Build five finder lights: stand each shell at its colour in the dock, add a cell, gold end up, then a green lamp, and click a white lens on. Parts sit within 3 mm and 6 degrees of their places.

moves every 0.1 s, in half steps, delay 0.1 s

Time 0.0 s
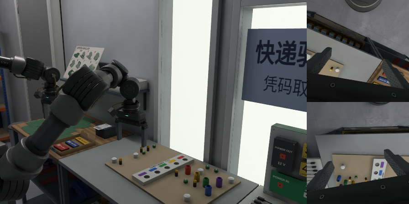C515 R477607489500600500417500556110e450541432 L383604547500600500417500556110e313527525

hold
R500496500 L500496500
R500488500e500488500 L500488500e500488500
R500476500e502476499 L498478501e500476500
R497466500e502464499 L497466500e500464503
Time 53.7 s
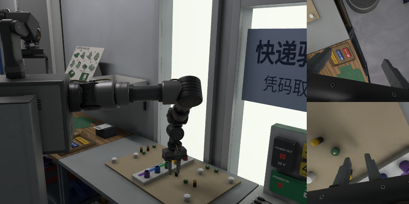C515 R527670540500600499404500472030e533558498 L350555584500600500402500482110e316478519

R587508479
R580508479
R564504485
R546502489
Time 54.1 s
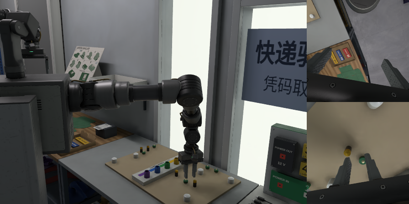C515 R546672536500600500404500472030e533556496 L350555584500600500402500482110e316478519

R523502493
R507500499
hold
hold
R497514500
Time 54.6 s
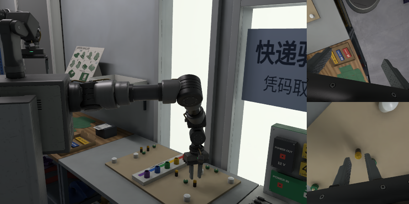C515 R550672535500600500404500472030e533557497 L350555584500600500402500482110e316478519

R497526500
R500524500
R500516500
R500508500e500508497
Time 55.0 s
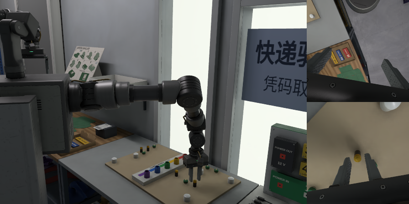C515 R550676535500600499404500472030e533558499 L350555584500600500402500482110e316478519

hold
hold
R500498500500500500480
hold
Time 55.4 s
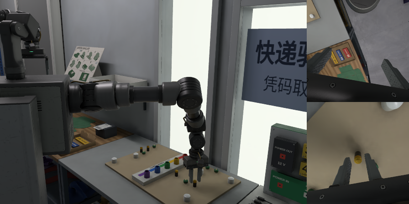C515 R550677535500600500404500472030e533559499 L350555584500600500402500482110e316479519

hold
hold
R497496500
R493476504
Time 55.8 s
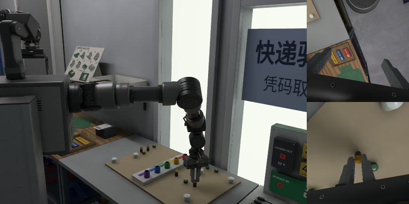C515 R550677535500600499404500472015e533559499 L350555584500600500402500482110e316479519

R482454510
R454448523
R426454540
R409466551
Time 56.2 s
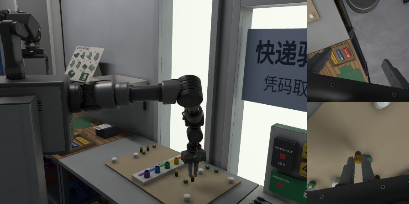C515 R547671536500600500404500472015e532556496 L350555584500600500402500482110e316479519

R403476556
R402482557
R403484556
R409486551
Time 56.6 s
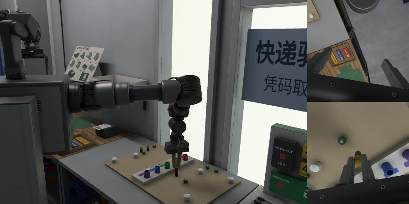C515 R526664549501600500404500472015e533557501 L350555584500600500402500482110e316479519

R418486546
R435488535
R451490526
R475496514
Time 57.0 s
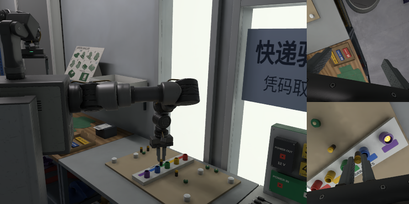C515 R508661558501600500404500472015e532561512 L350555584500600500402500482110e316479519

hold
hold
hold
R499510498
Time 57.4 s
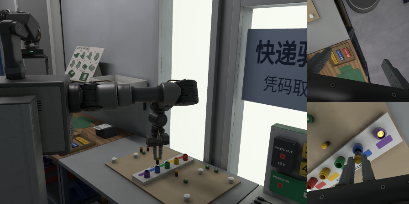C515 R505661560500600500404500472015e532563514 L350555584500600500402500482110e316479519

R500518500
R500522500
R502522499
R500522500
